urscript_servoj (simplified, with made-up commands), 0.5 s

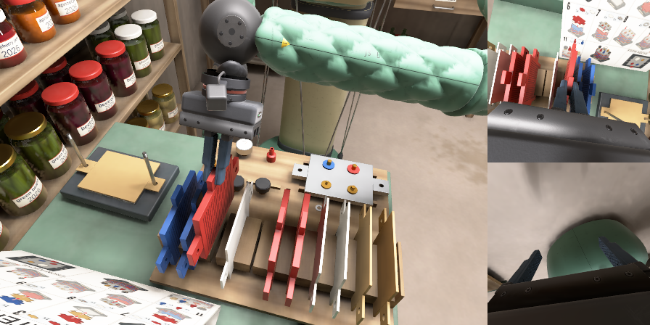R joints 23 -4 126 29 106 48 8, 267 -296 198, -36 34 -87, -87 -46 18, 110. L joints 64 25 -71 103 39 -93 -109, 832 -8 1054, 49 4 -87, 6 -100 -1, 8. Torso joints 814. Base. Camera 1115 158 1441, -62 -25 -74, -37 93 -1
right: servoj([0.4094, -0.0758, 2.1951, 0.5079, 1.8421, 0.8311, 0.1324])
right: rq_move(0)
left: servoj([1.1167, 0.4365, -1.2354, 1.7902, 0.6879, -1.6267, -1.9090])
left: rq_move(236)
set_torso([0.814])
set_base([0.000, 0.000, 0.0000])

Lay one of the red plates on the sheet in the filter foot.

left: servoj([1.2613, 0.4278, -1.3456, 1.9329, 0.5763, -1.5203, -2.2229])
left: rq_move(254)
